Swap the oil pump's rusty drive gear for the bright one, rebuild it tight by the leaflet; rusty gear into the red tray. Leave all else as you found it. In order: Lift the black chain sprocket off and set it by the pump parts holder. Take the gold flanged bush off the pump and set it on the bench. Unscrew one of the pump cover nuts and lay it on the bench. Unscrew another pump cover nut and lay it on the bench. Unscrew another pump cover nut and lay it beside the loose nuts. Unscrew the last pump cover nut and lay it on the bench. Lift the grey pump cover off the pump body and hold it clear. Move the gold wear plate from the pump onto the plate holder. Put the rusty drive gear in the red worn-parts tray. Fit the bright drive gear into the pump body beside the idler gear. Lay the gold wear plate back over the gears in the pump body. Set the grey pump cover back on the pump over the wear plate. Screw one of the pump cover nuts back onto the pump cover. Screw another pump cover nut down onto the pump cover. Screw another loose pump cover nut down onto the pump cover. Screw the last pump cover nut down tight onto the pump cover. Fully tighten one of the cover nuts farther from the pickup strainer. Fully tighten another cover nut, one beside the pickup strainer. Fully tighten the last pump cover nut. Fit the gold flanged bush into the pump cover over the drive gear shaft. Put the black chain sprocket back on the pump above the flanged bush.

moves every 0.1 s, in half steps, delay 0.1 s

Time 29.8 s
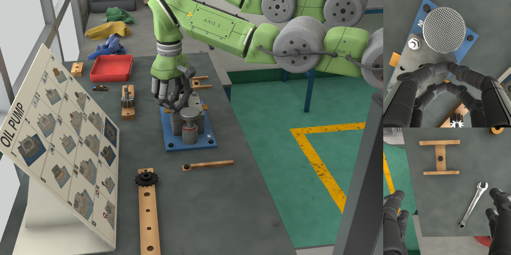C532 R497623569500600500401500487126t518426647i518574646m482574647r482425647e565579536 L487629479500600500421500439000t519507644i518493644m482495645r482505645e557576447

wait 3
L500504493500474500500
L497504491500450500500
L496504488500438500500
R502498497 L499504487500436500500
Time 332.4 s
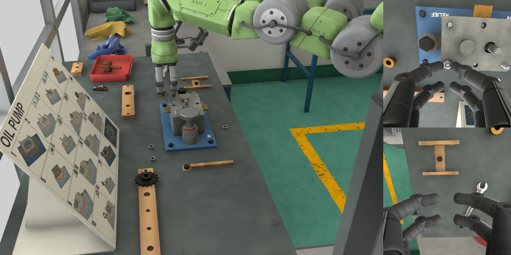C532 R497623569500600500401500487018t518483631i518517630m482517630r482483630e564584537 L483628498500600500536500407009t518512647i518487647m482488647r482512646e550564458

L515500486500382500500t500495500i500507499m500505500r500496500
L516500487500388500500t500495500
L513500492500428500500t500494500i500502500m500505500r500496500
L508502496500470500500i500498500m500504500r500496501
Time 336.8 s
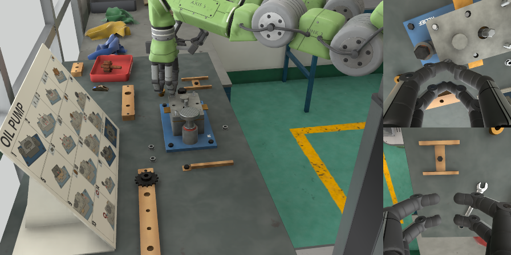C532 R497623569500600500401500487018t518483631i518517630m482517630r482483630e564584537 L482628501500600500469500405000t518506647i518493647m482495646r482505647e548567460

L514502512502612501500i500531480m500531480
L510502507502570501500t501484491i500524486m500523486r500476486
L504500501502516501500t500496496i500508495m500507495r500493495
L497500493500454500500t500505500i500497500m500494500r500506500
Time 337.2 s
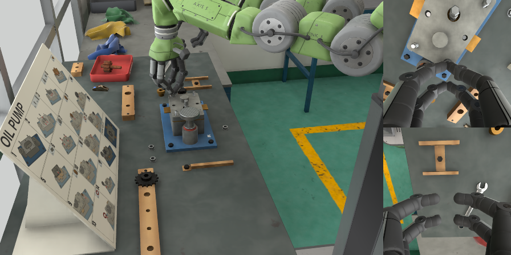C532 R497623569500600500401500487018t518483631i518517630m482517630r482483630e564584537 L484628503500600500420500440000t518506646i518493646m482495646r482505647e549571461

L492500487500408500500t500506500i500495500m500493500r500507500
L492498483500386500500t501506501i500494501
L496498481502382501500t501505501i500495501
L502498479501382503500t500502500i500498500
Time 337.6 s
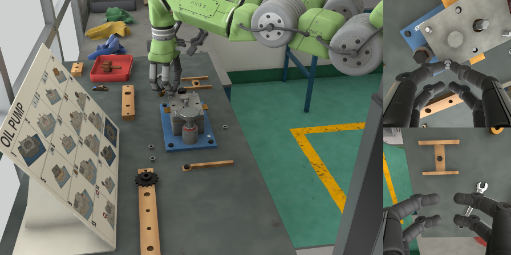C532 R497623569500600500401500487018t518483631i518517630m482517630r482483630e564584537 L482628501500600500472500404007t518512646i518488646m482489646r482511647e548568460

L505498479500382500500t500499500
L509498480500382500500t500499500i500501500
L511498483500382500500t500498500i500503500m500502500r500497500
L516500487500382500500t500495500i500505500m500505500r500495500
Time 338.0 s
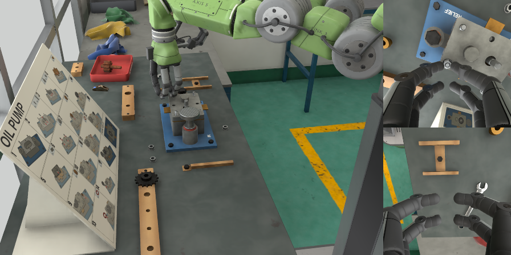C532 R497623569500600500401500487018t518483631i518517630m482517630r482483630e564584537 L483628497500600500564500423008t519512647i518488647m482488646r482512647e550563457

L515500488500390500500i500505500r500495500
L513500492500428500500t500495500i500505500m500505500r500495500
L508500496500470500500t500495500i500499500m500505500r500496500
L504502498500496500500t500492497i500512495m500511495r500488495
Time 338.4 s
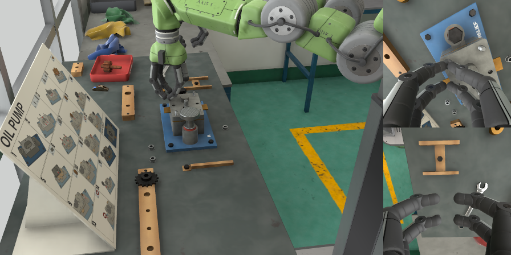C532 R497623569500600500401500487018t518483631i518517630m482517630r482483630e564584537 L485628495500600500595500468000t519506647i518491647m482493647r482507647e552563456

L501502498500516500500t500484492i500524487m500523487r500476487
L494502501500556500500t500478487i500533480m500531480r500468479
L491502506500596500500
L490502510500616500500
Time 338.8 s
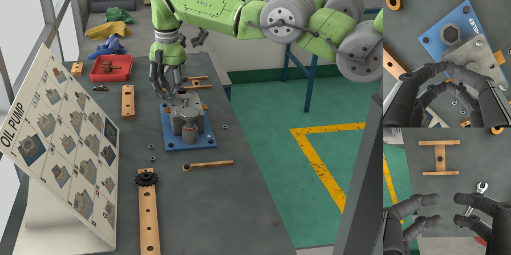C532 R497623569500600500401500487018t518483631i518517630m482517630r482483630e564584537 L484628496500600500577500436000t518505647i518492647m482495646r482504646e551565457

L491502513500620500500
L494502515499622502500
L499502516499622502500
L503502517499622502500
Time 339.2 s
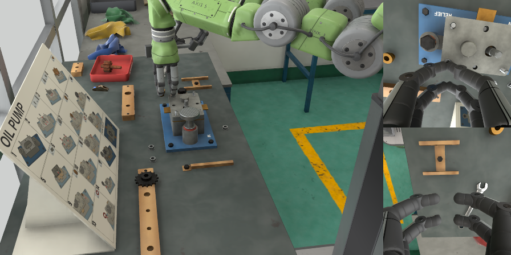C532 R497623569500600500401500487018t518483631i518517630m482517630r482483630e564584537 L482628499500600500501500400000t518506647i518492647m482495646r482505646e549567459

L506502516500622500500
L510502514500622500500
L513502513500612500500t500479487i500532480
L510502507502570501500t500485491i500524486m500522487r500478486
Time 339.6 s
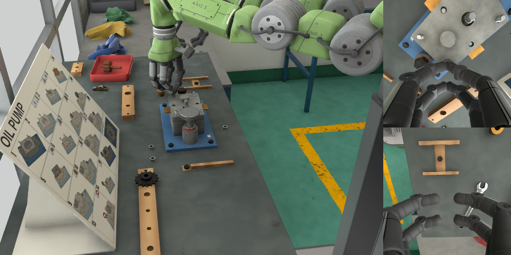C532 R497623569500600500401500487018t518483631i518517630m482517630r482483630e564584537 L483628502500600500432500426000t518506647i518492647m482495646r482505646e548569461

L504500501502518501500t500497497i500509495m500506496r500494496
L496500495502456501500t500505500i500497500m500495500r500506500
L491500489500408500500t500506500i500495500m500493500r500507500
L492498483500386500500t500507501i500494501m500494501r500506501
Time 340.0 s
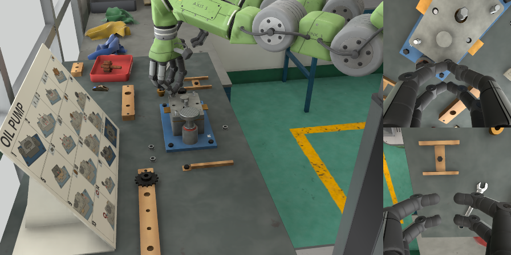C532 R497623569500600500401500487018t518483631i518517630m482517630r482483630e564584537 L483628502500600500435500424000t518507646i518492646m482493645r482507646e549570461

L496498481500382500500t500506501i500496501
L502498479500382500500t500502501
L505496479500382500500t500499500
L509498480499382502500
